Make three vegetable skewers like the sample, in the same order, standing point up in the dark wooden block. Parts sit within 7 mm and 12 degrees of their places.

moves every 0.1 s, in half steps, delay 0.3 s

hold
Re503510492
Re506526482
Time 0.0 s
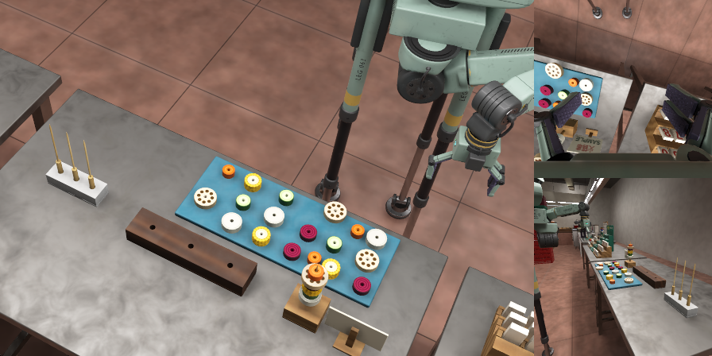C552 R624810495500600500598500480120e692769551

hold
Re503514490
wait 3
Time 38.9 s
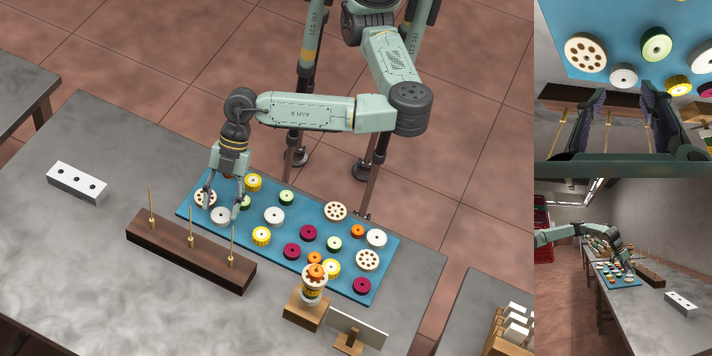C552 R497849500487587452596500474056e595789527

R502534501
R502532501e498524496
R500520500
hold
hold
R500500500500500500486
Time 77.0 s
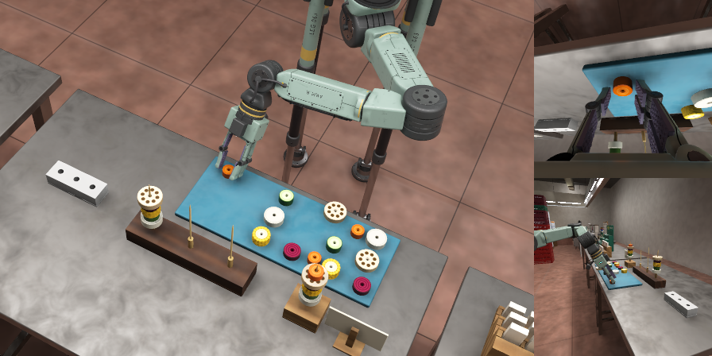C552 R501855533470586459581500441039e604792528

hold
R500500500
hold
hold
hold
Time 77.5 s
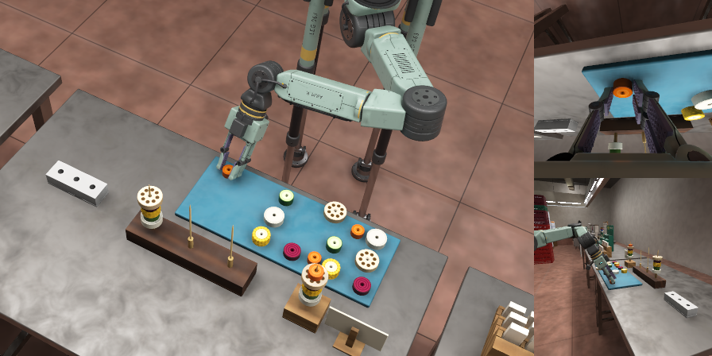C552 R501855533470586459581500441030e604793528

R500500500500500500496
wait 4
R500484500
R497464498
R483442482
R464426465
R451422452e467474500
R445424447
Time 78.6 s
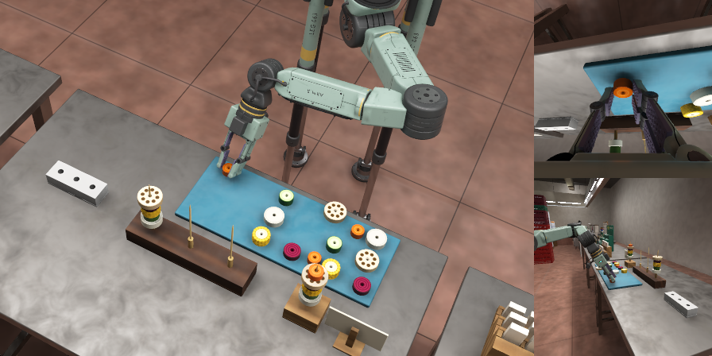C552 R501851533470586459581500441030e603789528

R443426443
R441426442
R443430443
R441430442
R441430442
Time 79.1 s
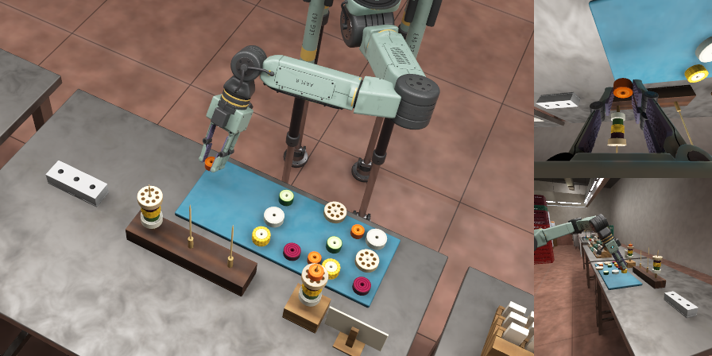C552 R489833521471587460581500441030e596784528

R441430442
R441432439
R443438436
R444446431
R447458431
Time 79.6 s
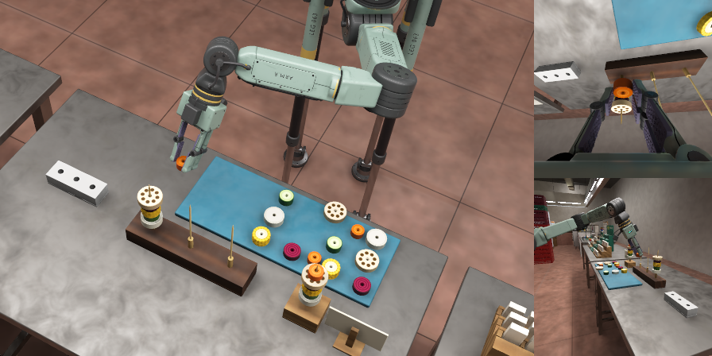C552 R473813505471587460581500441030e578776530

R460476444497498500500
R476490459
R490496477
hold
hold
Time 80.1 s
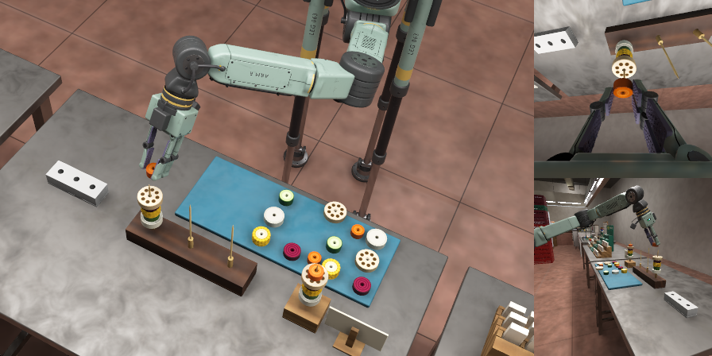C552 R460803489471587460581500441030e562774533

hold
R500518500
R500532500
R500538500
R500534500
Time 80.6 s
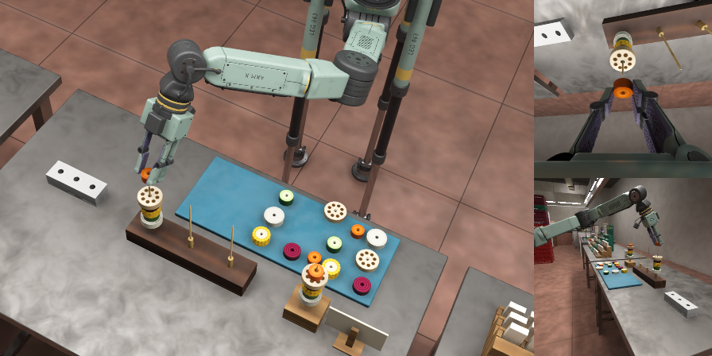C552 R460802487471586459581499442030e562774533

R499540502
R498548503
R499542502
R499526502500500500510
R500510500502500501509
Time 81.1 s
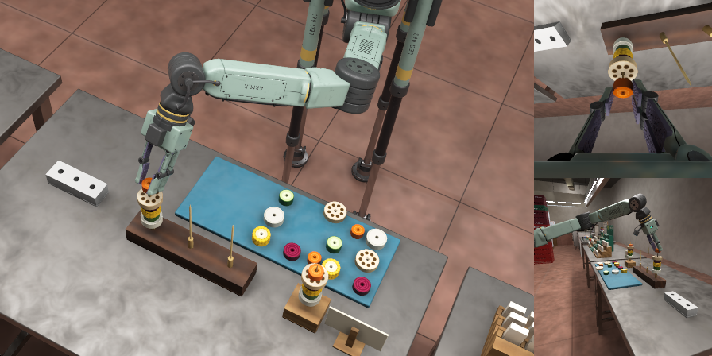C552 R459812488471586459581499442030e563778531

hold
R500500500500500500500
hold
hold
hold
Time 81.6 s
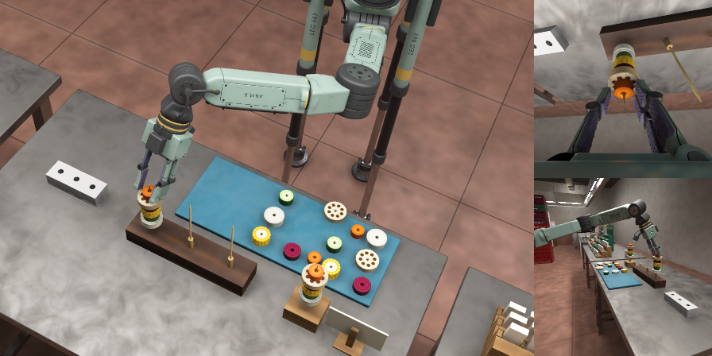C552 R459817488471586459581500442039e564781530

R505500504e505506496
R510500510
R517498521
R525500530500500500503
R551512532500496500500
R579528528500492500505
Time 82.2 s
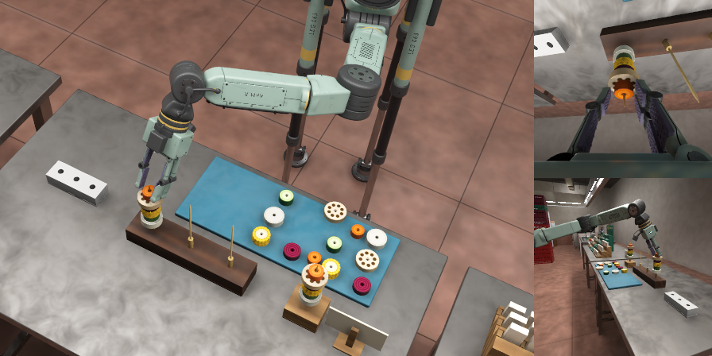C552 R460817489471586459581500442039e567781529

R598542520502492501500
R605550515503494500500
R603552511501494498500
R604552510501494498505e598526505
R604552510501494498500
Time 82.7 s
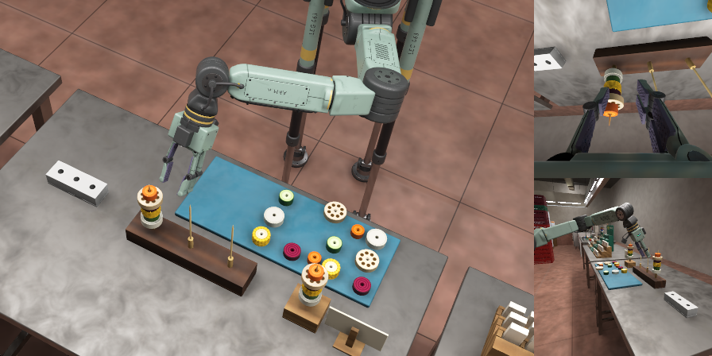C552 R475822496472586457583500445044e582781528

R607554509503492500505
R605554508501492498500
R604552510501492498503
R599550509501492498500
R594548510503494500500e586530536
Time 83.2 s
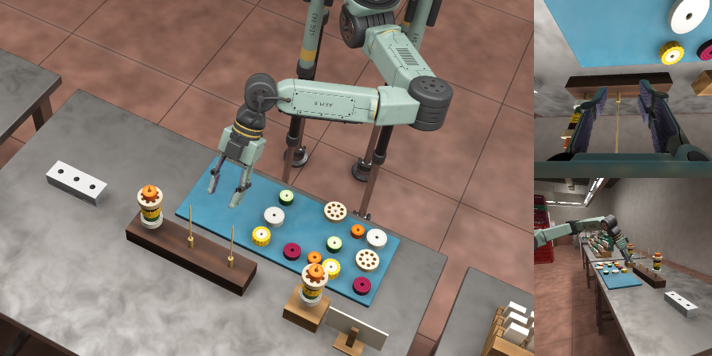C552 R502835499474586456586500450052e608787530

R574538506503496500500e567524531
R550526504501496498500e540520521
R524512501e515506509
hold
hold
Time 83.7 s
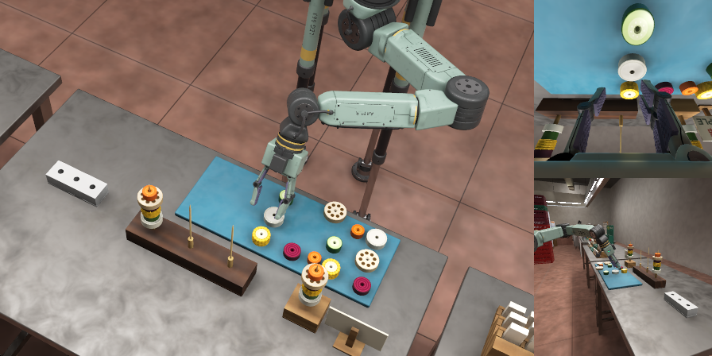C552 R527848501477586455589501455055e631794539

hold
R500512500
R500526500
R500534500
R498532499
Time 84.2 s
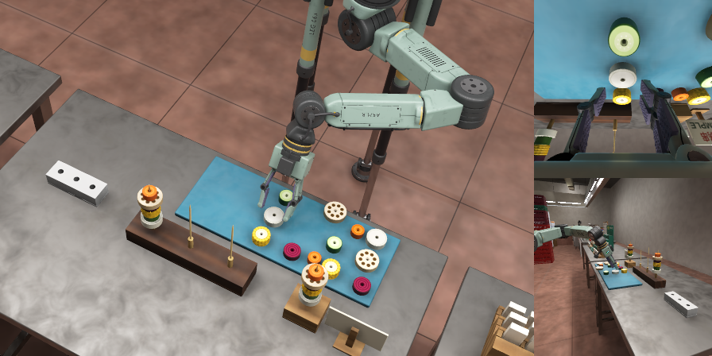C552 R529849501478587455590500456055e632794539

R500520500
hold
hold
R500498500500500500487
hold
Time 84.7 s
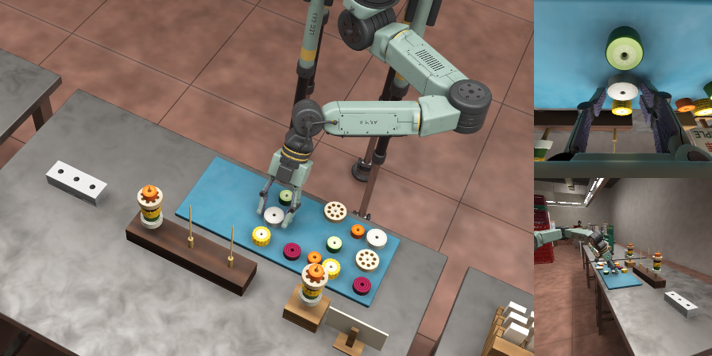C552 R529856501478587455590500456055e632798539

hold
hold
hold
hold
hold
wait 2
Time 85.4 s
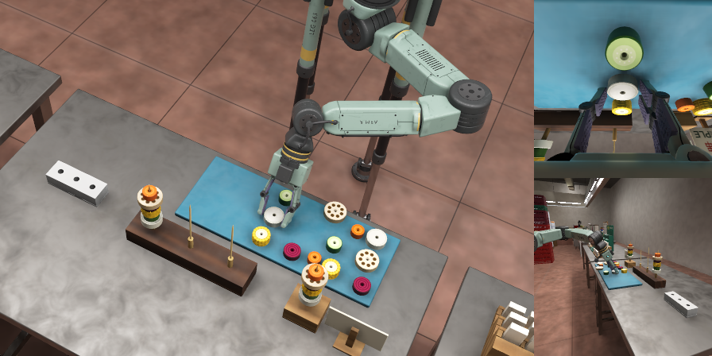C552 R529855501478587455590500456049e632797539

hold
R500484500
R496462499
R476436492500502500500
R453420482500504500500
R436412475500504500500
R428410472500504500500
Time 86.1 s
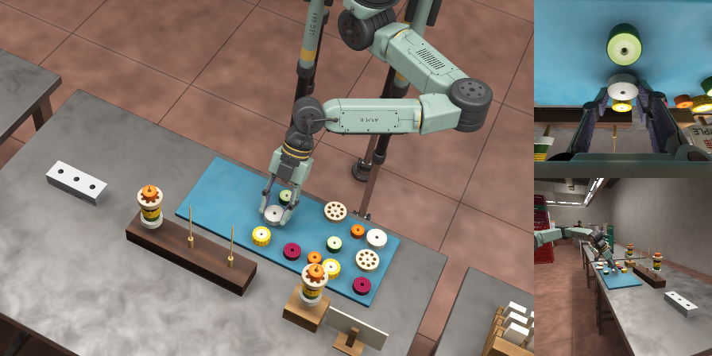C552 R528850501478587455590500455044e630794538

R424412471500504500500e424464474
R425414472
R424414471499504502500
R424414471
R425418467497504500500
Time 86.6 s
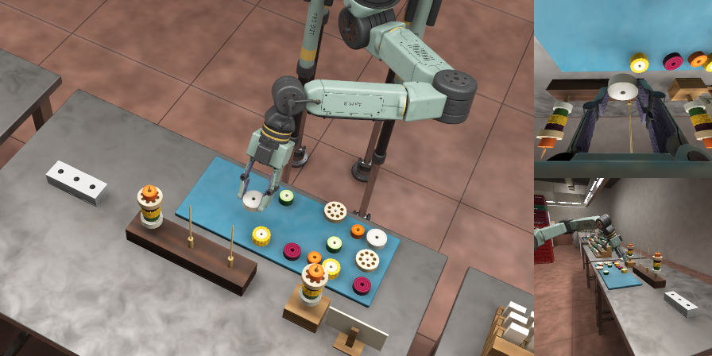C552 R511828494476587457588500452044e612783532

R423418463498504499500
R424428451500504500500
R430442446499504502500
R446462448
R468484460497502500500
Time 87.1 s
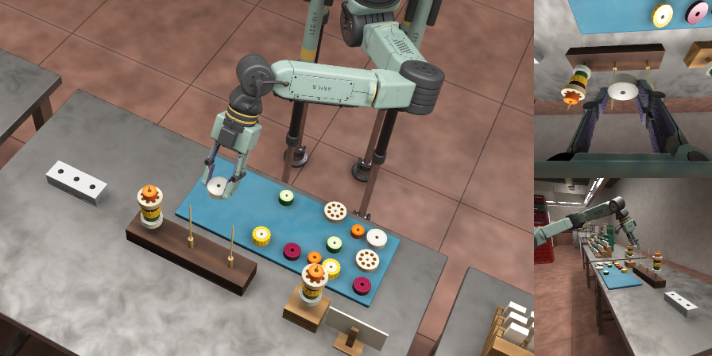C552 R492807486476587457586500449044e590774530

R486494476
R497500490
hold
hold
R500510500
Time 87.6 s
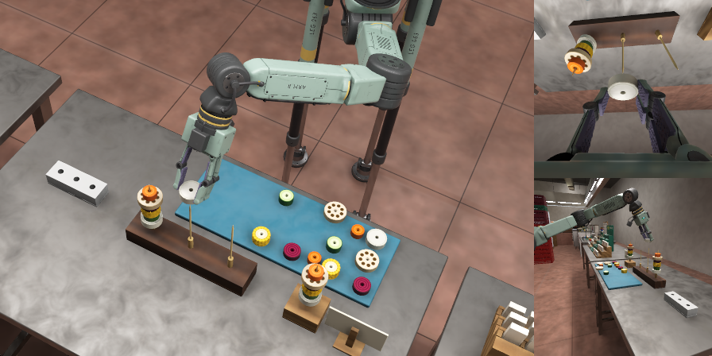C552 R482800476474587458585500448044e579773531

R500520500
R498530499
R498534499
R500536500
R500536500
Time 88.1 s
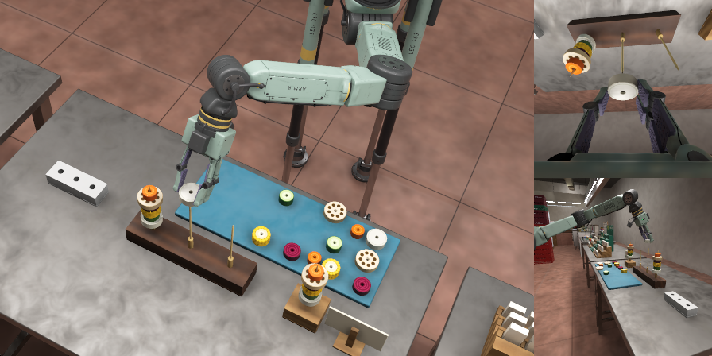C552 R482803476474587457585500448044e580774530

R500542500
R500556500
R502570501
R499574502e511542489
R499578502
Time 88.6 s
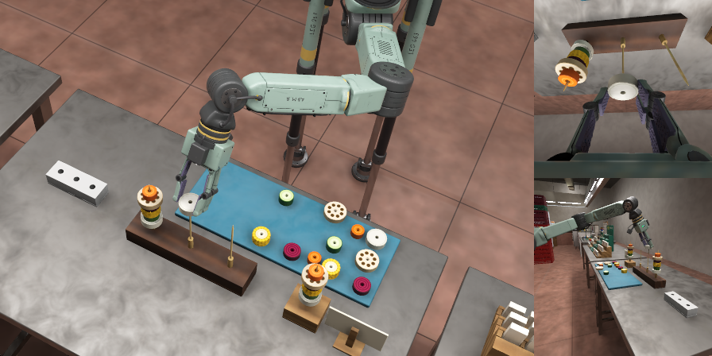C552 R481811476474587457585500448044e581778529

R500576500
R502570501
R502560501
R500542500
R500526500502500501512
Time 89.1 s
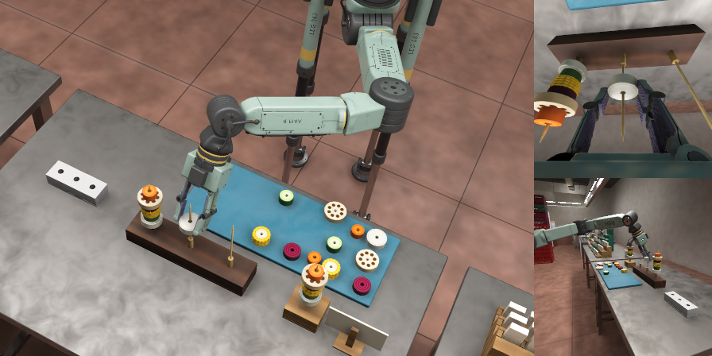C552 R481832476474587457585499448044e584789526

R499510502
hold
R500500500
hold
hold
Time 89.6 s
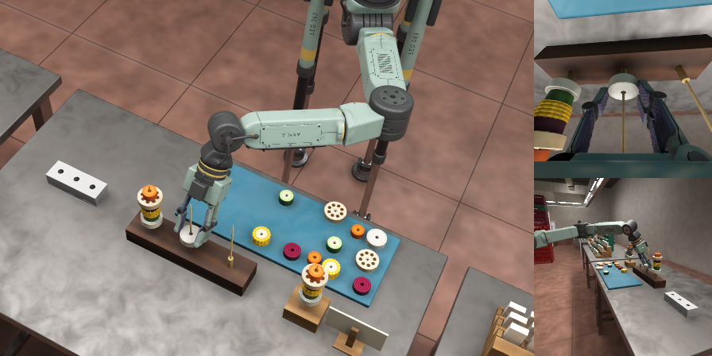C552 R481840476474587458585500448053e585792525

hold
hold
hold
hold
R504500505
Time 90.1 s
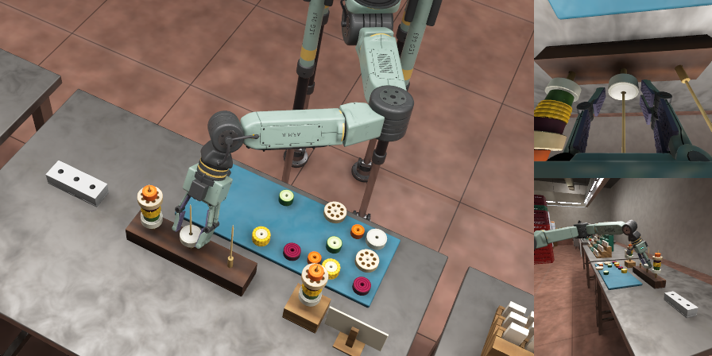C552 R481840476474587458585500448056e585792525

R507500513
R513498523
R523498533498500499497
R547502547500498500500
R571508558500496500496
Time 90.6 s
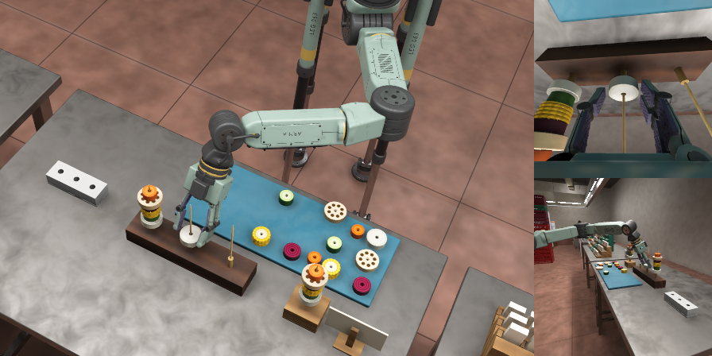C552 R482840477474587458585500448056e586792525

R591512563
R597516565501496498500
R599520564501494498497e594504525
R598522563503494500495e594510530
R599522562503496500500e596510536
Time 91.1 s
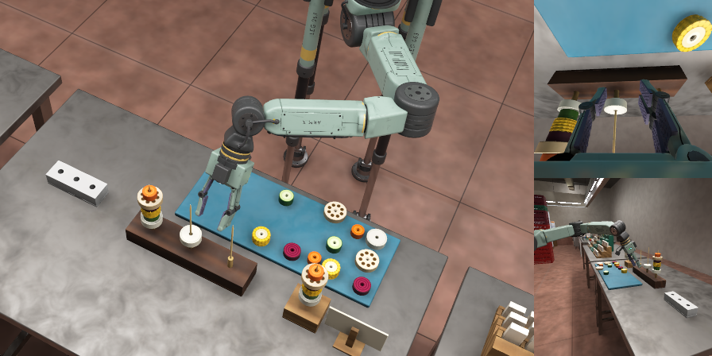C552 R495841489474586456586500449052e601789527

R599520562501496498500
R597520560501494498500
R591518555501494498497
R573514544
R545510530503498500500
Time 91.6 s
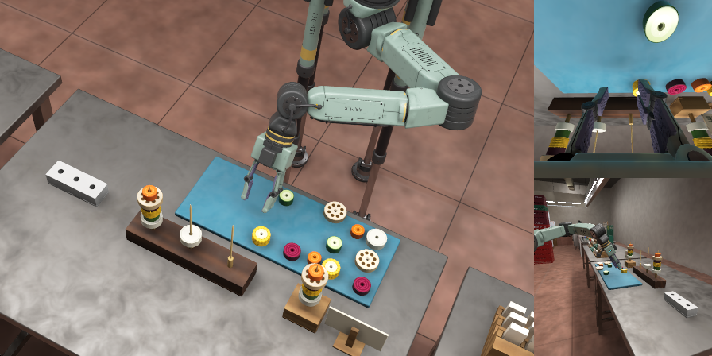C552 R520846506476586455588500453047e625791536

R523506516
hold
hold
hold
R500514500
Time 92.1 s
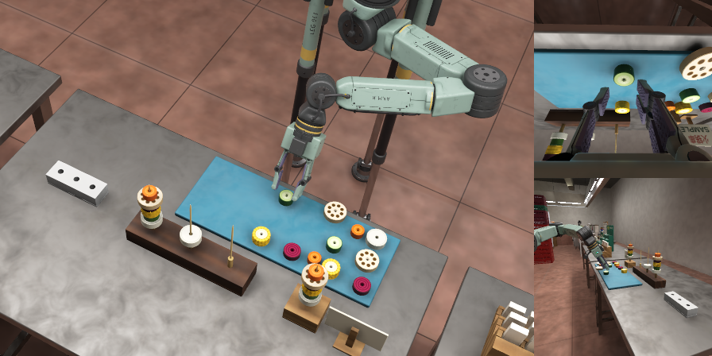C552 R536849515477586455590500456044e640791546

R500528500
R498534499
R500530497
R500518500
R500508500
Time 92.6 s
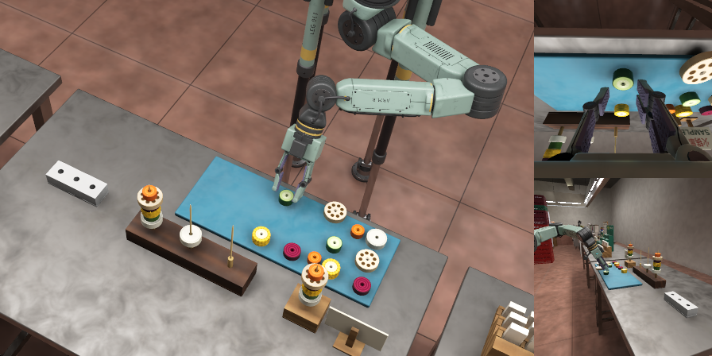C552 R536851515478587456590500456044e640793545

hold
R500500500500500500486
hold
hold
hold
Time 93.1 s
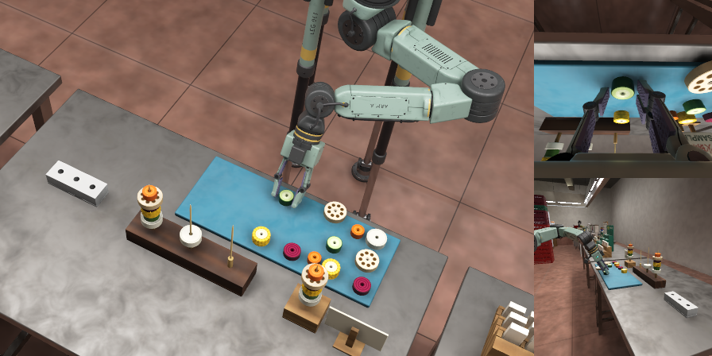C552 R536856515478587455590500456044e640795545

hold
hold
hold
R498500499500500500496
hold
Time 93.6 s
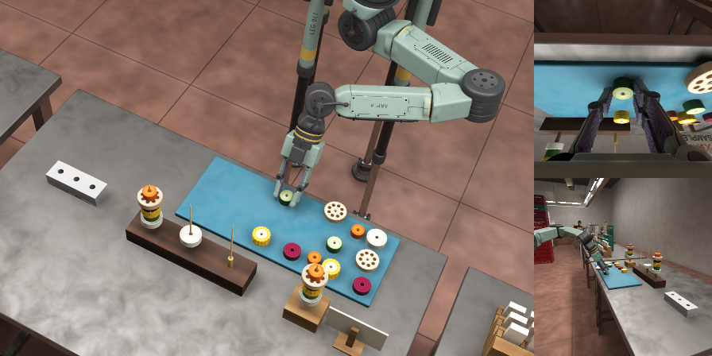C552 R536855515478587455590500456033e640795545

R500500500
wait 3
R500484500e502500501
R497464498
R477442484500502500500
R452428470500504500500
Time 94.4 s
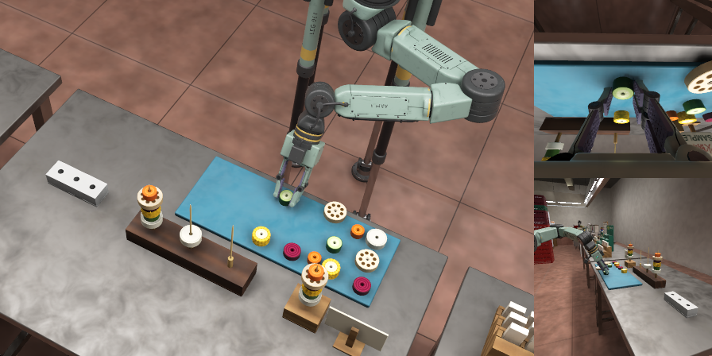C552 R536855515478587455590500456033e640795545

R434422461500504500500
R427424456
R424426454497502500500
R424428454499504502500
R424430454
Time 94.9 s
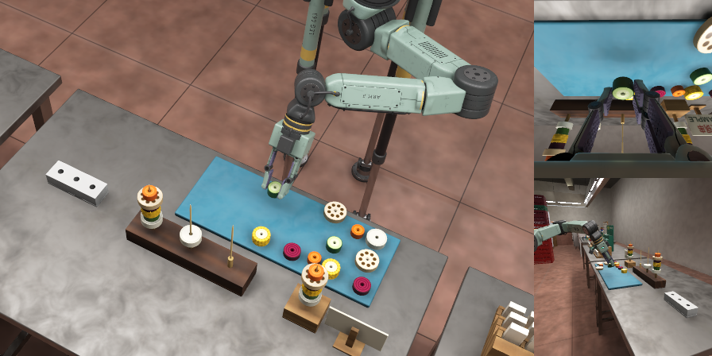C552 R526839509477587456589500454033e632788541

R423428453500504500500
R423428453
R424430454497504500500
R425432450
R426436445499504502500
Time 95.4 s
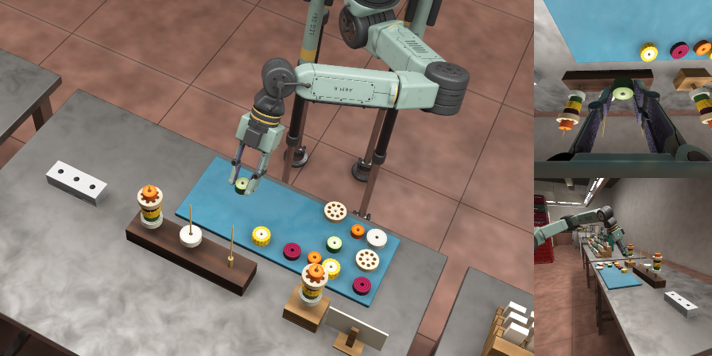C552 R506821497476587457587500451033e612779534

R427444438
R435456437499502502500
R452474445497502500500
R469486458
R488498476497502500500
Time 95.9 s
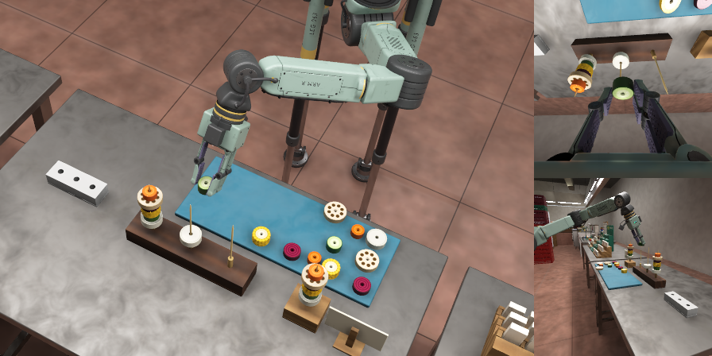C552 R486804482475587459586500448033e586773531

hold
hold
hold
R500518500
R498536499
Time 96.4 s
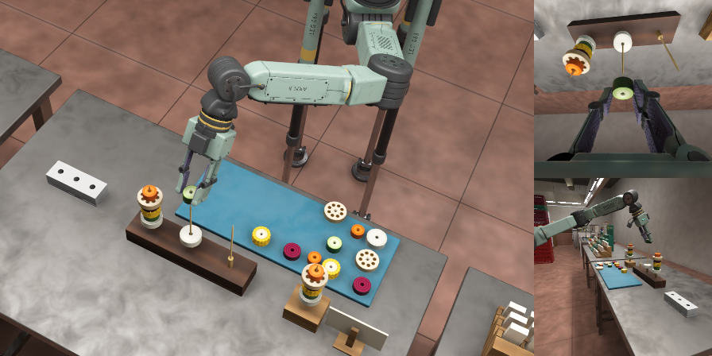C552 R482802476474587458585500447033e580773531

R498542499e507526491
R500536500
R502540501
R500548500
R499558502
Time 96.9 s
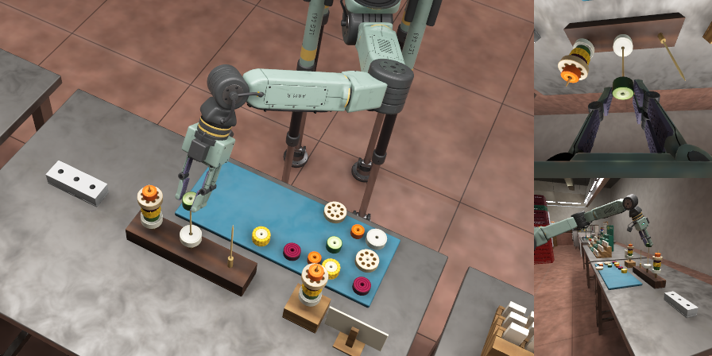C552 R482809476474587458585500447033e581777529

R499564502
R499566502
R500566500
R500560500
R500550500
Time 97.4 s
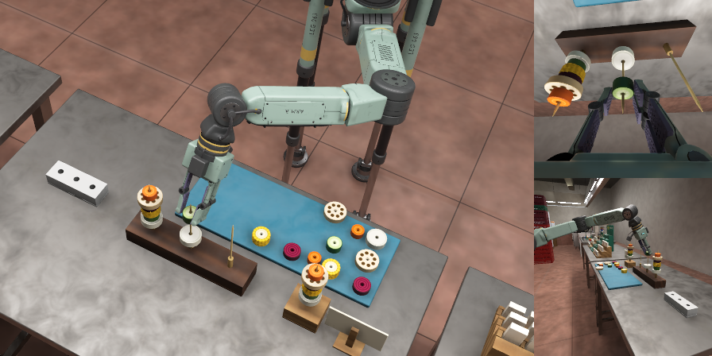C552 R481824476474587458585500447033e583783527

R499534502
R500522500500500500511
R500510500
hold
hold
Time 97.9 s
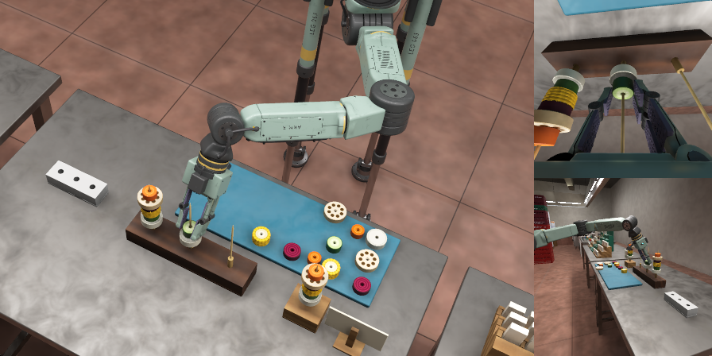C552 R481835476474587458585500447033e584788526

hold
R500500500
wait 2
R504500505
R509500512
R516498522
R524498531500498500503
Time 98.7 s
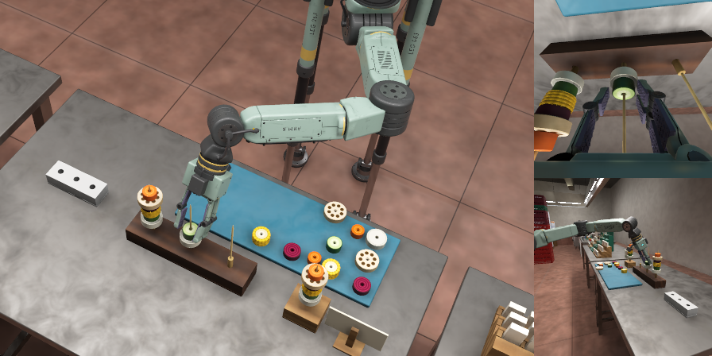C552 R481836476474587458585500447044e585788526

R553510533500496500503
R582524528500494500500
R605538521500492500500e601518513
R612542516500492500503
R610544512502494501500
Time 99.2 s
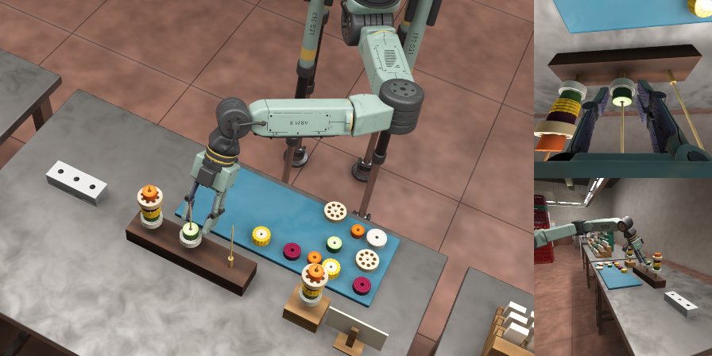C552 R487836482474587457586500448047e591787527

R602542508503494500500
R579534506501494498500
R553522503
R525512504
hold
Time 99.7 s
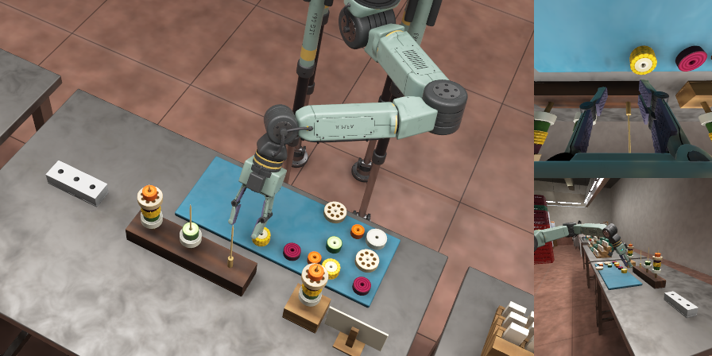C552 R516847486477586455589500454050e620792533

R500500500
hold
hold
hold
R500514500
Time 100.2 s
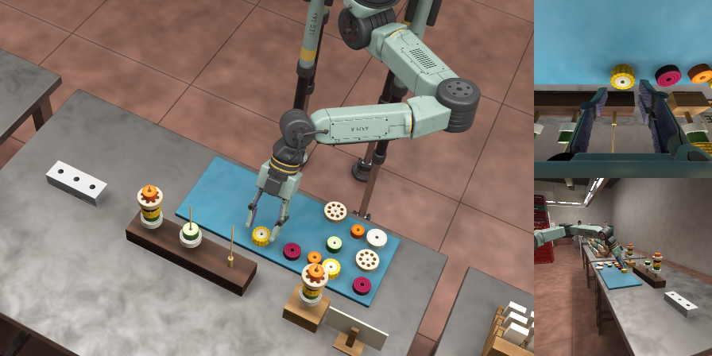C552 R521849487478586455589500455050e623792535

R500526500
R500534500
R497532500
R499520502
R500508500
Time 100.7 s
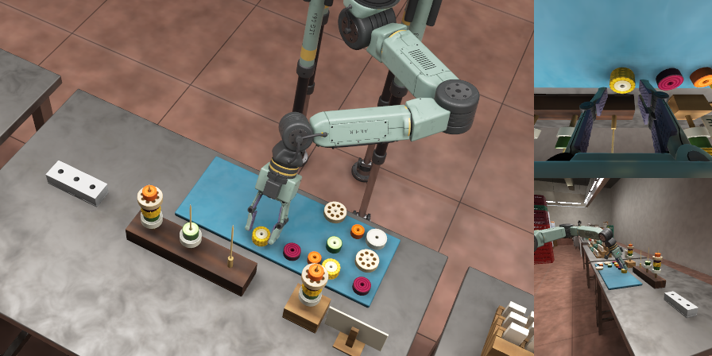C552 R521853487478587455589500455050e623794534

hold
R500500500500500500486
hold
hold
hold
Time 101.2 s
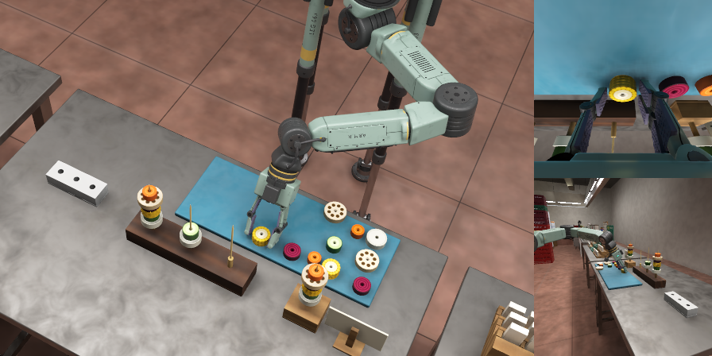C552 R521856487478587455589500455050e623796534

hold
hold
hold
hold
R500482500
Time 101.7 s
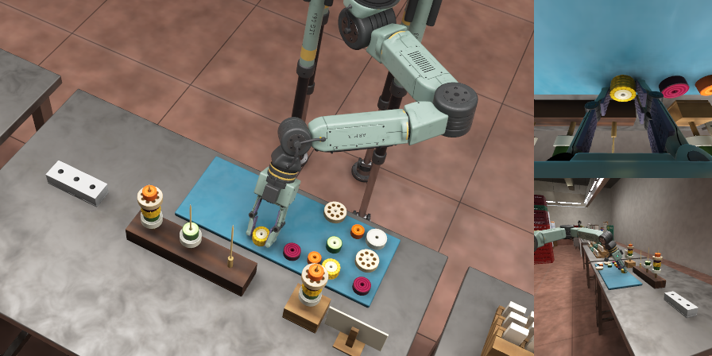C552 R521856487478586455589500455040e623796534

R497462500
R483438499
R464422497500504500500
R447410497e454464487
R441412497500504500500
R437412497
R435412495500504500500
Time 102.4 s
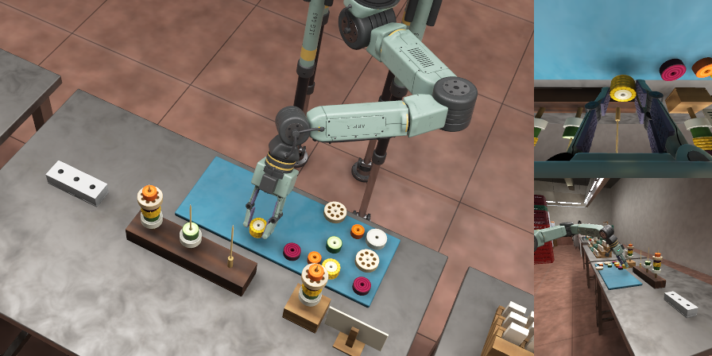C552 R516842487477587456589500454040e617788533

R435414495
R438416495499504502500
R435416490
R434418484497504500500
R435432473498504499500
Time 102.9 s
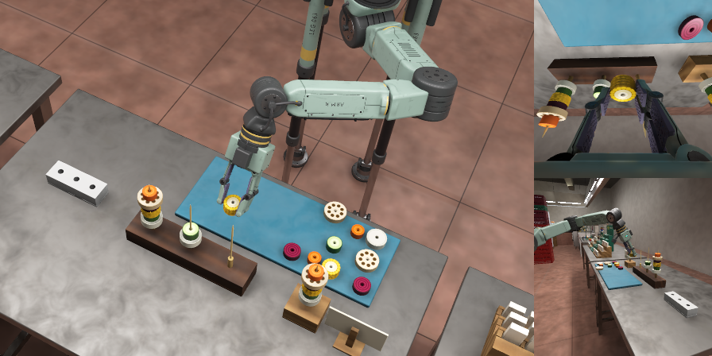C552 R502822486476587457587500451040e604780531

R441444462500504500500
R454464462
R473484469497502500500
R489496481
hold
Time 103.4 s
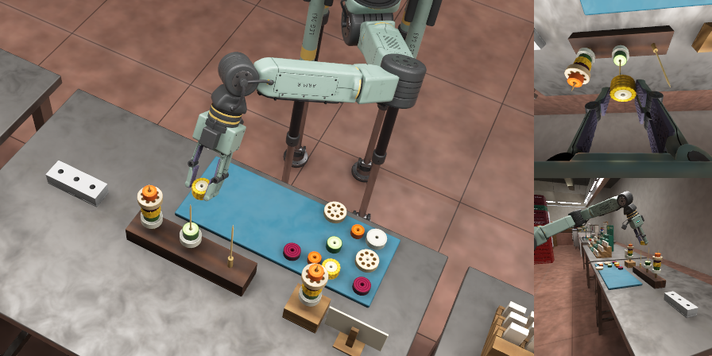C552 R485803480475587458586500448040e585772531

hold
R500502500
hold
hold
R500508500
